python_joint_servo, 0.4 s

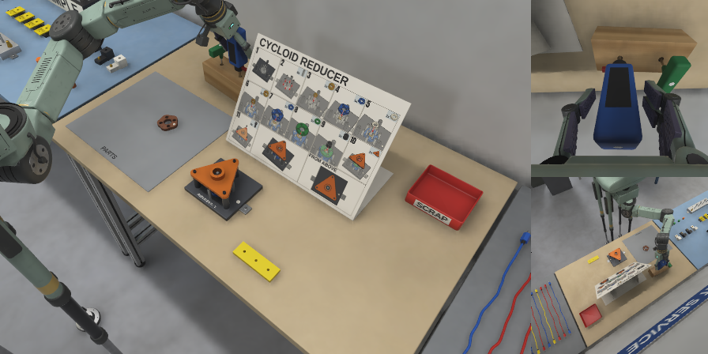R joints -35 103 69 89 -81 -94 -51, 844 -102 163, 46 -3 -89, 6 100 -1, 74. Torso joints 586. Base. Camera 127 -839 831, 47 43 -77, 66 -76 -2
arm.servo_j([-0.615, 1.797, 1.199, 1.553, -1.421, -1.638, -0.886])
arm.gripper.move(0.074)
torso.move(0.586)
base.move(0.000, 0.000, 0.000)

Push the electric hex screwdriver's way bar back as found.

arm.servo_j([-0.648, 1.796, 1.178, 1.626, -1.416, -1.642, -0.924])
arm.gripper.move(0.071)
